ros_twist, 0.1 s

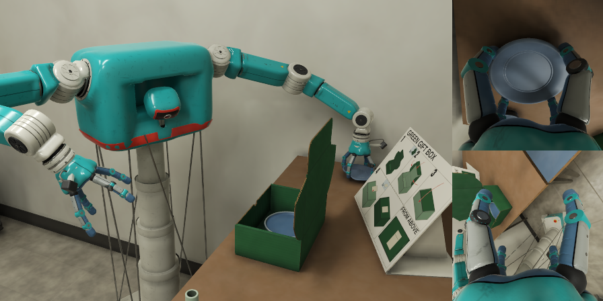R 466 -369 1103, 30 53 -79, -85 -23 -47, 126, tips 0 -73 123, 72 0 123, 0 72 123, -72 0 123. L 434 656 872, 1 0 -100, 100 5 1, 107, tips 0 66 124, 60 0 123, 0 -55 124, -62 0 123. Base. Camera 1220 -687 1524, -71 61 -36, 65 76 0

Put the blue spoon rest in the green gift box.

right_twist: {linear: {x: 0.000, y: 0.000, z: 0.000}, angular: {x: 0.00, y: 0.00, z: 0.00}}
right_gripper: {position: 0.126}
right_thumb: {thumb_x: 0.000, thumb_y: 0.000, thumb_z: 0.000}
right_index: {index_x: 0.000, index_y: 0.000, index_z: 0.000}
right_middle: {middle_x: 0.000, middle_y: 0.000, middle_z: 0.000}
right_ring: {ring_x: 0.000, ring_y: 0.000, ring_z: 0.000}
left_twist: {linear: {x: -0.003, y: -0.002, z: 0.045}, angular: {x: 0.00, y: 0.00, z: 0.00}}
left_gripper: {position: 0.092}
left_thumb: {thumb_x: 0.000, thumb_y: 0.000, thumb_z: 0.000}
left_index: {index_x: 0.000, index_y: 0.000, index_z: 0.000}
left_middle: {middle_x: 0.000, middle_y: 0.000, middle_z: 0.000}
left_ring: {ring_x: 0.000, ring_y: 0.000, ring_z: 0.000}
cmd_vel: {linear: {x: 0.000, y: 0.000}, angular: {z: 0.00}}
